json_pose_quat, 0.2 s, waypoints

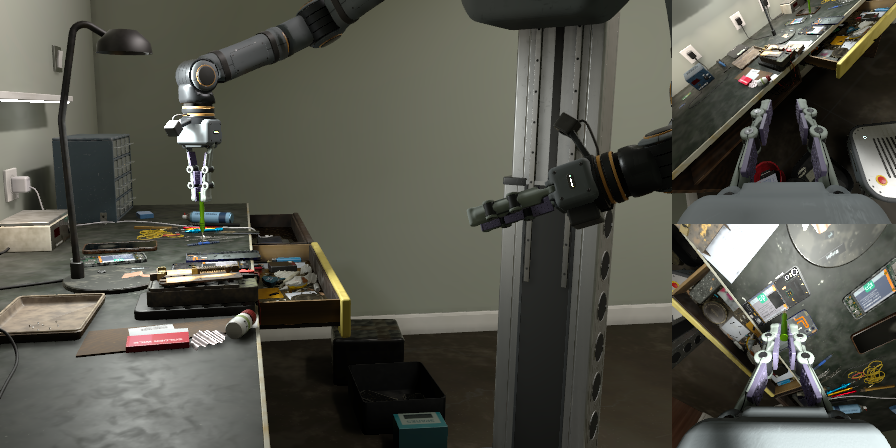R 354 -568 914, 1 2 -100, 24 -97 -1, 9. L 435 84 939, 16 -91 -37, -95 -4 -31, 32. Camera 1249 440 1081, -79 -59 -17, -60 80 0
{"right": {"position": [0.354, -0.568, 0.914], "rotation": [0.008, -0.993, -0.122, -0.007], "gripper": 0.009}, "left": {"position": [0.435, 0.084, 0.939], "rotation": [0.280, 0.535, -0.633, 0.484], "gripper": 0.032}}

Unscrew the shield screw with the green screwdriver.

{"right": {"position": [0.349, -0.584, 0.892], "rotation": [0.000, -1.000, 0.031, -0.002], "gripper": 0.000}, "left": {"rotation": [0.280, 0.534, -0.633, 0.485]}}
